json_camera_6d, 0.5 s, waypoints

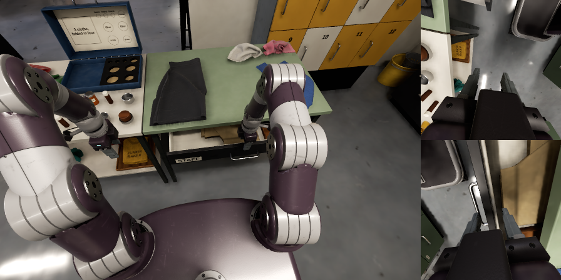R 167 12 910, 0 53 85, -14 -84 52, 50. L -360 32 709, 0 52 85, 15 84 -52, 50. Base. Head -8 58. Camera 883, 0 -53 -85
{"right": {"position": [0.167, 0.012, 0.910], "rotation": [-0.990, 0.120, -0.078, -0.143, -0.841, 0.521], "gripper": 0.050}, "left": {"position": [-0.360, 0.032, 0.709], "rotation": [0.989, -0.126, 0.081, 0.149, 0.843, -0.516], "gripper": 0.050}, "base": [0.000, 0.000, 0.000], "head": [-0.141, 1.011]}

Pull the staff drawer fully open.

{"right": {"position": [0.170, 0.027, 0.933], "rotation": [-0.990, 0.121, -0.076, -0.143, -0.843, 0.518], "gripper": 0.050}, "left": {"position": [-0.360, 0.032, 0.709], "rotation": [0.989, -0.126, 0.080, 0.149, 0.843, -0.516], "gripper": 0.050}, "base": [0.000, 0.000, 0.000], "head": [-0.142, 1.012]}
